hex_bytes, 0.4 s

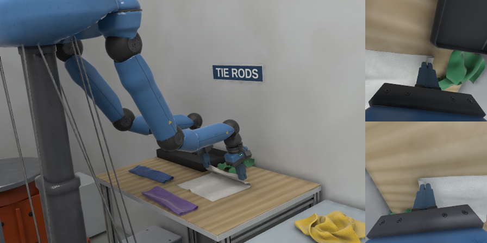R 192 628 1681, 18 97 14, -77 23 -59, 2. L 54 627 1877, 19 97 14, 77 -23 59, 2. Base. Camera 1544, -2 22 98, 100 9 0

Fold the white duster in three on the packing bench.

80A91A8B9602809802FFF8046E68BBA0E7FF7FEFFF800800800
